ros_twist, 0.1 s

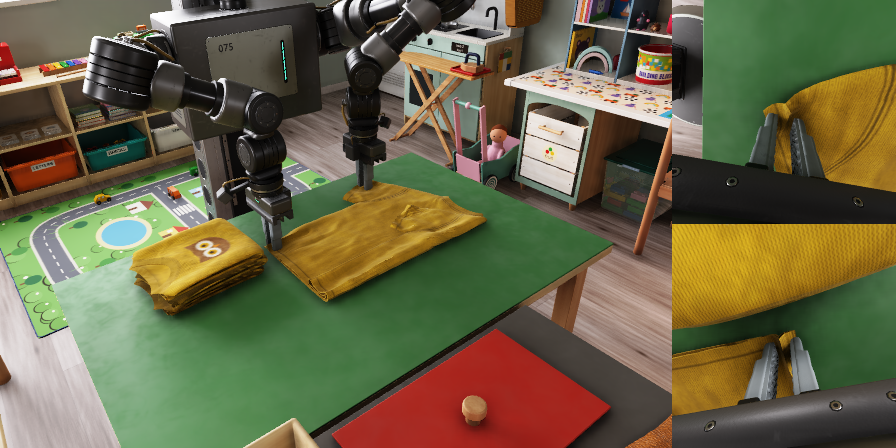R 446 -130 14, 0 0 -100, -100 -8 0, 15. L 336 171 14, 0 0 -100, 100 9 0, 15. Base. Camera 1337 -475 626, -75 41 -52, 51 86 -5

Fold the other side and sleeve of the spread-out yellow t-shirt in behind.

right_twist: {linear: {x: 0.015, y: 0.002, z: -0.011}, angular: {x: -0.03, y: -0.02, z: 0.00}}
right_gripper: {position: 0.010}
left_twist: {linear: {x: 0.020, y: 0.006, z: -0.001}, angular: {x: -0.04, y: 0.06, z: 0.00}}
left_gripper: {position: 0.009}
cmd_vel: {linear: {x: 0.000, y: 0.000}, angular: {z: 0.00}}
